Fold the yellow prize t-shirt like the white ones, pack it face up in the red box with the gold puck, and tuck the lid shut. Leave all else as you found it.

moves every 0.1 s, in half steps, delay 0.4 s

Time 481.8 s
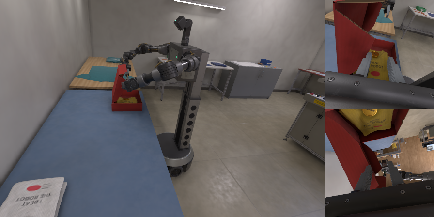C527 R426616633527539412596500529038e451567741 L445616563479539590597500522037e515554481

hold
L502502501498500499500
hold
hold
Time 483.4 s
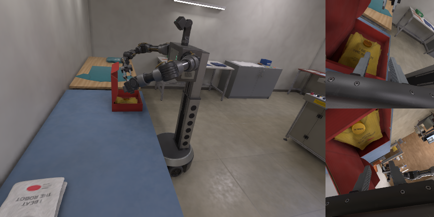C527 R430619636532545417593468518047e451565741 L450620559487545588590468529045e516554481

R483490513515516465500 L490490475505484461500
R481490512515516465504 L490490475504482463504
R477490514515518465500 L489490472503482462500
R478490517517518466504 L490488470503482462503
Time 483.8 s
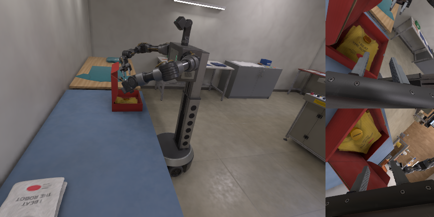C527 R427618638533546417583445503053e450565740 L448618555489546588575445538053e517554480

R475488522517518466500 L488488469503484462500
R473486521517516466504 L487488468501484463504
R471488520517516466500 L486488470501484463500
R472490518517518466503 L485488472503482462504
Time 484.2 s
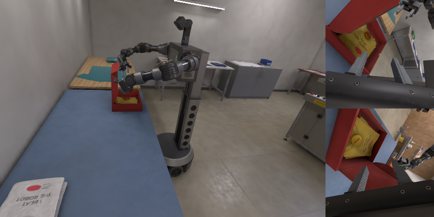C527 R422616640534546418567427487061e449564738 L446616549490546588552427544060e516554481

R473490516517518466500 L485488474503482462500
R475488513517518466505 L485488479503482462505
R477490507517518466500 L483490485503482462500
R477490502515518467505 L480492490503484462505
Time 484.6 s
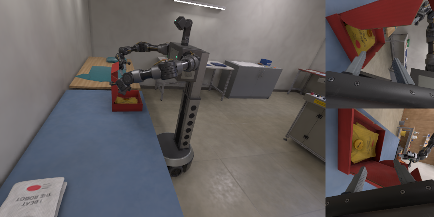C527 R418614644536546419548417474065e448562736 L444614544492547588530417547064e515553481

R474490496518518467500 L476492490503484462500
R473490495518518467505 L472490492500482462505
R474492493518516467500 L472490492500482462500
R475492494517516466506 L474492493500482462505
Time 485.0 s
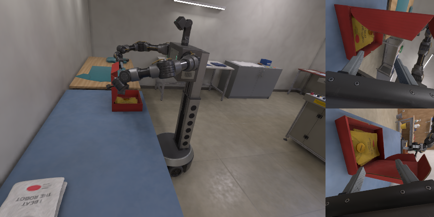C527 R412611647537547420520412458078e446561733 L440611539494547588497412547078e512553483

R475492494518518467500 L476494493500482462500
R476494493518518467504 L478494494500482462505
R481496493518518467500 L480496497501482463500
R482498491518518467504 L484498499500482462503
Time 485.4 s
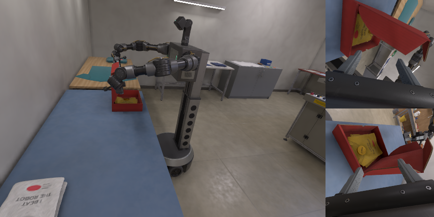C527 R407610646539548421494416446088e442558726 L435609537496548588469416544088e506552487

R485500486518518467500 L482500506500482462500
R488500478517518468503 L480500513500482462504
R492502471517518468500 L479502522500482462500
R495502466520518468503 L479502527500482462503
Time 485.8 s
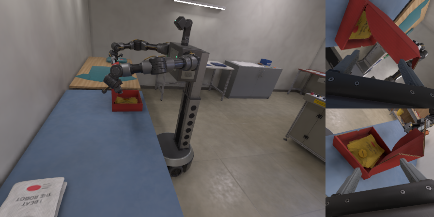C527 R402608645540548422468427439097e439556716 L431608536497548588443427538096e500551492

R500502462520518468500 L480500532500482462500
R503502462520518468500e495500471 L483502534500482462500
R508504465518518467500e500506481 L486502534500482462500
R511504467518520467500e499510490 L491504534499482464500
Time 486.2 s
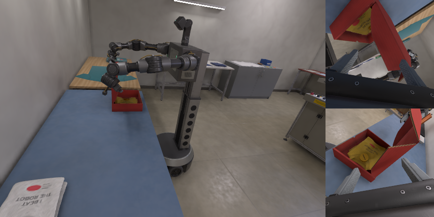C527 R400609640541549423446445437103e436555706 L427609539499549587422445530103e494552498

R515506467520520468500e498512492 L493506538497482463500
R515508467519518469503e500510500 L497510538497482463503
R518510471517516473500e501514503 L501510533499484467500e494514510
R517510476514514478500e500516507 L504510528500486474500
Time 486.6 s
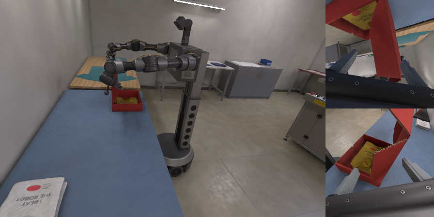C527 R400609634542549424430465438103e435555699 L424609545501549587409465520103e488553505

R516506482510512483500e500516507 L505508522498490480500
R511504486507508488500e502512501 L504504517499494486500
R507502493504504493500e500506500 L501502510501496491500
R504502498e500504500
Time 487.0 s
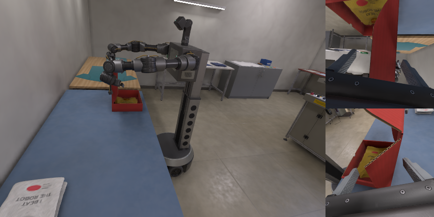C527 R403611627543550425418489445105e435558698 L423611552502550587401489509106e485555509

Re501500503
hold
hold
hold
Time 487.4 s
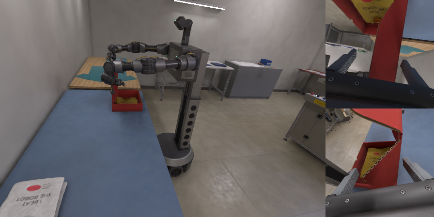C527 R406612624544550425414500449106e436560699 L423612556503550587400500503106e485557509

R502500501499498502497 L503500499499504502497
R503500502501494503495 L506500499498506503494
R506502506501490506500 L508500498495510504500
R507502507502488508496 L511502497494512506496
R511502509501486510500 L512502496492516509500
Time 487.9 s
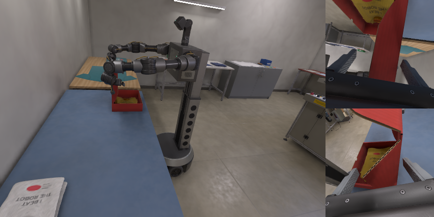C527 R406612624544550425414500449106e436560699 L423612555503550587400500503106e485557509

R513502510502482513500 L515504498493518512500
R513504510503480514500 L515504498491520511500
R511504509503480514500 L515504498492520509500
R509504508503480514500 L512504496491520511500
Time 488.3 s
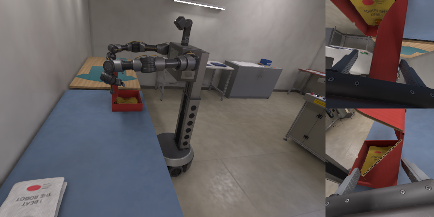C527 R407612625546552428417497445098e435558698 L425612555507552585400498509098e484555510

R508504510503480514500 L512504496491518511497
R509504508503480514500 L511504497491518511500
R509502508503480514497 L513504498489518510500
R508504510505480515500 L511504497489518510500
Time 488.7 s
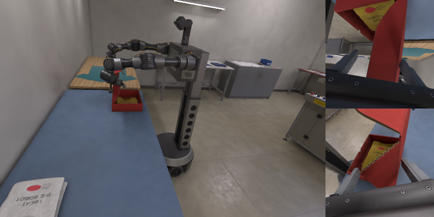C527 R409613627550558435425491435098e435553695 L428613554513557581403491522099e483551512

R506504509505480515500 L509502496489516510500
R505504508506480513500 L508502498491516511500
R505502508504480512500 L508504498491516511497
R506502506506480513500 L508504498489516510500
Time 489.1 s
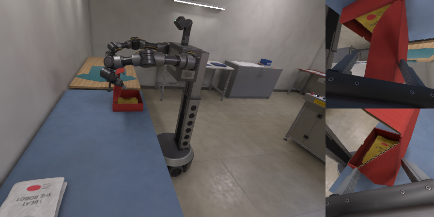C527 R411614629552563443436486425098e435549692 L430614554519563575407486535096e482547514

R506504506505480515494 L510504499490514508496
R506504506505480515500 L510504499489514510500
R507504507505482515492 L512504500490514513492
R511504502504482517500 L513506501489516514500
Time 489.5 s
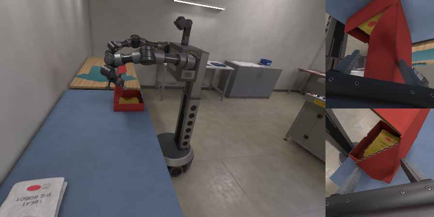C527 R411615630553569451446483417095e435544688 L431614553522569569412483545092e482543515

R515508502503484518492 L514506504491514515491
R516510501502486520500 L515508507491514515500
R518510502499488521494 L515510509490512517495
R518510497500490519500 L514510511490510517500
